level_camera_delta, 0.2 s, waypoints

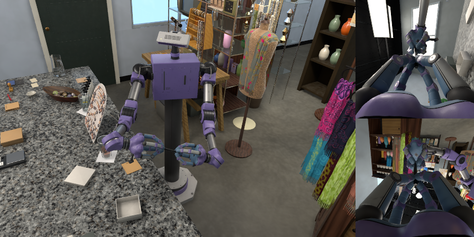R -66 950 1092, 93 30 20, 2 -59 81, 7, tips 0 -12 178, 15 0 178, 0 15 177, -12 0 178. L 29 992 1117, -89 -42 -19, -46 71 53, 3, tips 0 12 178, 7 1 176, -1 -11 179, -18 1 175. Camera 1209, 2 57 82, 100 -3 0

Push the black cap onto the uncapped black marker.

R508504502500500500493t500514492i478500486m500479487r522499485 L492495499500500500497t500485491i481499487m501523485r517499491
